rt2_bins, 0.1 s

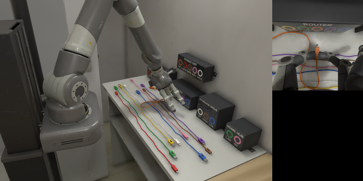R 552 268 42, 35 1 -94, 14 -99 4, 5, tips 0 -17 157, 30 126 156, 0 11 159, -30 126 156. Camera 123 -699 648, 22 85 -47, 97 -25 0

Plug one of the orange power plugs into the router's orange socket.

0 131 129 128 128 128 128 255 128 128 128 128 128 128 128 128 128 128 128 128
